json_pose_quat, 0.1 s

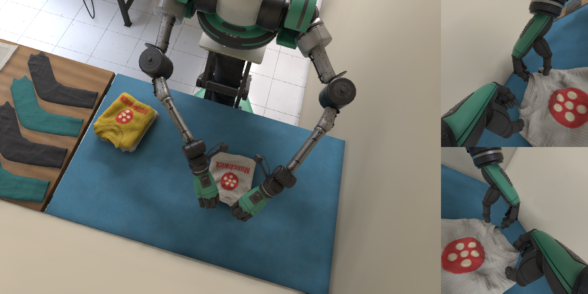R 669 94 53, 15 13 -98, 78 60 19, 33, tips 15 23 124, 21 70 125, 4 71 125, -12 71 121, -28 73 109. L 675 206 54, 16 -12 -98, -77 60 -20, 32, tips 15 -23 125, 21 -70 125, 4 -70 126, -12 -71 121, -27 -73 110. Base. Camera 847 87 1031, -36 -1 -93, -27 96 9
{"right": {"position": [0.669, 0.094, 0.053], "rotation": [0.038, 0.439, 0.893, 0.090], "gripper": 0.033, "thumb": [0.015, 0.023, 0.124], "index": [0.021, 0.070, 0.125], "middle": [0.004, 0.071, 0.125], "ring": [-0.012, 0.071, 0.121], "little": [-0.028, 0.073, 0.109]}, "left": {"position": [0.675, 0.206, 0.054], "rotation": [0.044, -0.438, 0.894, -0.089], "gripper": 0.032, "thumb": [0.015, -0.023, 0.125], "index": [0.021, -0.070, 0.125], "middle": [0.004, -0.070, 0.126], "ring": [-0.012, -0.071, 0.121], "little": [-0.027, -0.073, 0.110]}, "base": [0.000, 0.000, 0.000]}

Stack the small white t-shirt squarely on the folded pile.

{"right": {"position": [0.674, 0.095, 0.055], "rotation": [0.044, 0.436, 0.893, 0.104], "thumb": [0.015, 0.022, 0.124], "index": [0.021, 0.071, 0.125], "little": [-0.028, 0.072, 0.110]}, "left": {"position": [0.680, 0.207, 0.056], "rotation": [0.050, -0.438, 0.892, -0.102], "index": [0.021, -0.071, 0.125], "middle": [0.004, -0.071, 0.125]}}
